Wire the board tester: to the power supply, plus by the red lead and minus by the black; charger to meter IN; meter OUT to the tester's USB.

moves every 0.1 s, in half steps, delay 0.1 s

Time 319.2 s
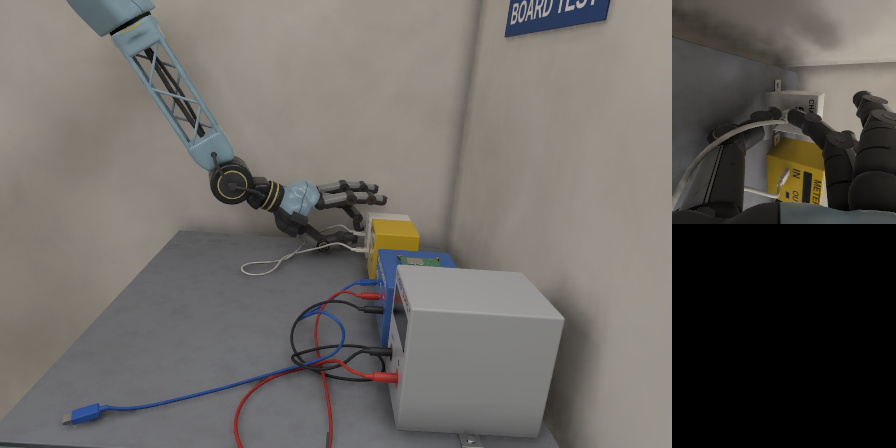C517 R514582510587540528542409498004t500486676i530595676m500514678r470595676e392461461

Rt500514494
Rm500478491
hold
Rt500513494
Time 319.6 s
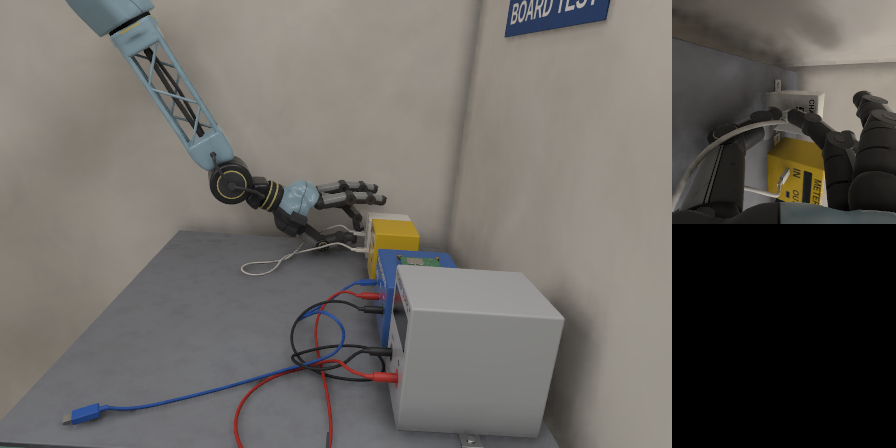C517 R514582510587540528543410498005t500486676i530595676m500514678r470595676e392460461

R501502498t500509495i500507496m500484493r500508496
R501500498t500500498i500519490m500495497r500517491
Rt500494500i500522486m500504500r500522487
Rt500494500i500520486m500505500r500519487
Rt500494500m500505500r500514489
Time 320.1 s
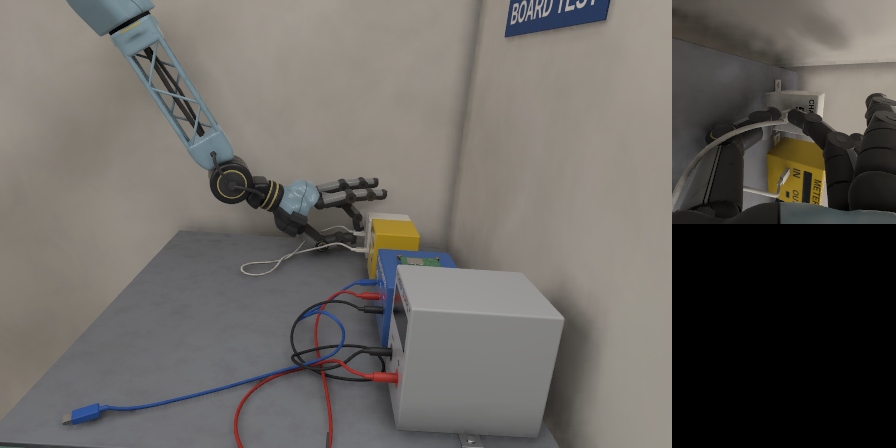C517 R514582510587541528543410498010t500483676i530614666m500516678r470613666e392460461

R503500499t500495500i500508493m500503500r500509493
R500498489m500501500
R498498478m500499500
R497496471m500499500
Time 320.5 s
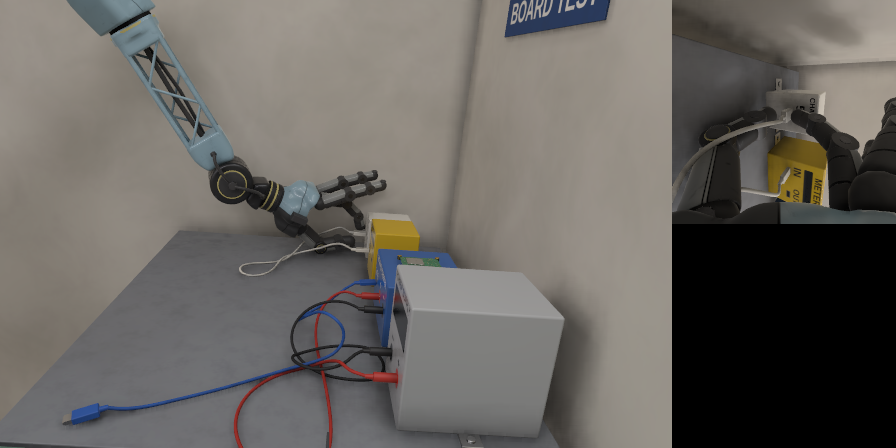C517 R514582509587541528543410498019t500478676i530624657m500519678r470625657e392459460

R495494468
R491478473t500500499
R487466480498498499500t500501500
R484462485490492498500t500502500
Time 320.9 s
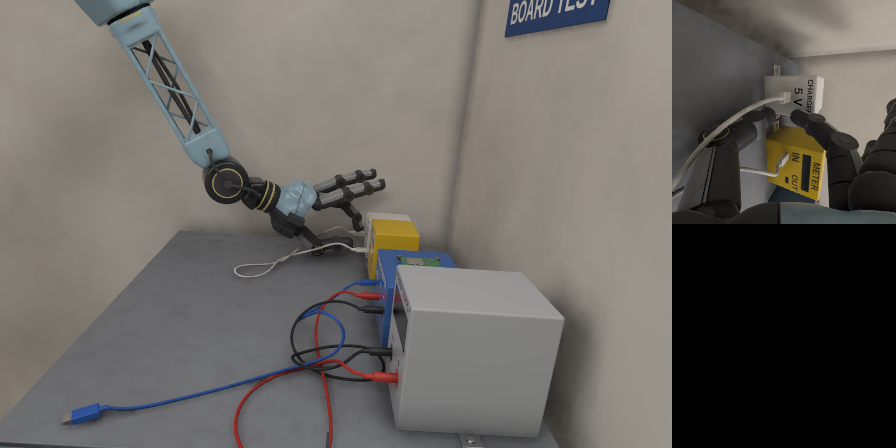C517 R512579502587541528543410498018t500477676i530624657m500519678r470625657e393452459

R485464488481484494500
R485466488477478493500
R485468488477478493500
R485466488475480492500
